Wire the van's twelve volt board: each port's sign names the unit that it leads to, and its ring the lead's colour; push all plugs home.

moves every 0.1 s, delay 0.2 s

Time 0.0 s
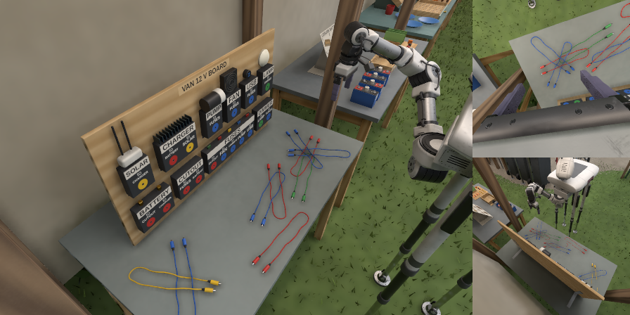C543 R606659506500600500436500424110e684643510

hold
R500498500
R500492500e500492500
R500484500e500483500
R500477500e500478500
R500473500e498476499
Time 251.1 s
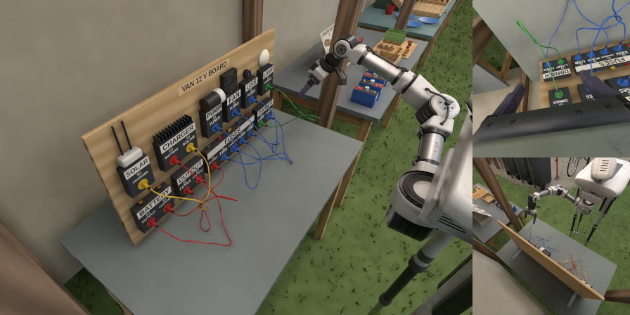C543 R575660518461587530439500420110e658636439

hold
hold
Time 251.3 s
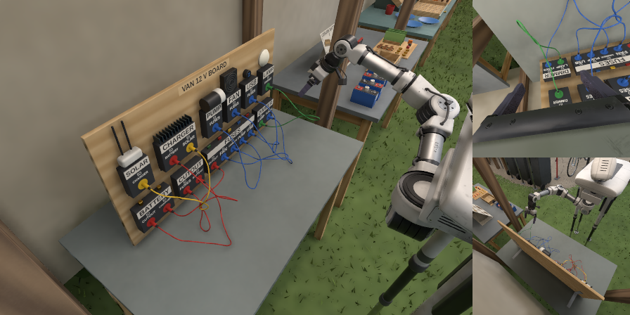C543 R575660518461587530439500420110e658636439

done
